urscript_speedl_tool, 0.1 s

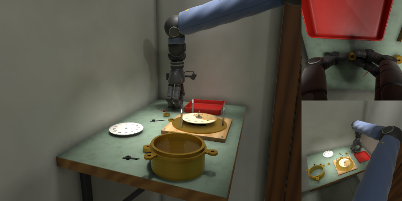R 113 273 992, 0 100 0, -42 0 -91, 14, tips 0 -19 159, 15 16 161, -15 17 161. Base. Camera 279, -1 23 97, 100 3 0

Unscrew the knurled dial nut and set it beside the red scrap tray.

speedl(in_tool([-0.004, 0.001, -0.022, 0.00, 0.00, 0.00]), a=5)
rq_move(219)
set_thumb([0.000, -0.018, -0.001])
set_index([0.000, 0.018, 0.000])
set_middle([0.000, 0.018, 0.000])
set_base([0.000, 0.000, 0.00])
